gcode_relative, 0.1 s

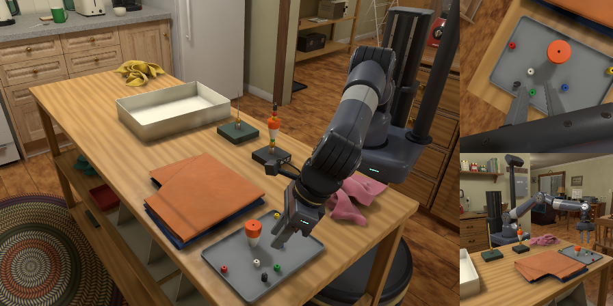R 742 60 85, 20 -34 -92, -85 -53 1, 26. Base. Camera 1227 318 621, -67 -53 -52, -62 78 0

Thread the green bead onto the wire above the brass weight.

G91 G1 X1.8 Y2.2 Z-11.1 A0.2 B0.2 C0.2 S26.4
